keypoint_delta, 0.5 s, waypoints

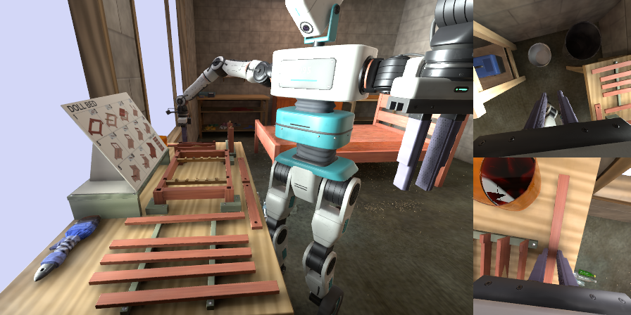R -317 408 1306, 0 100 0, -10 0 100, 23. L 303 170 333, 0 100 0, -100 0 1, 28. Base. Camera 425, 0 36 93, 100 -1 0

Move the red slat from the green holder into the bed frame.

R514384476501500523502499477 B500500500
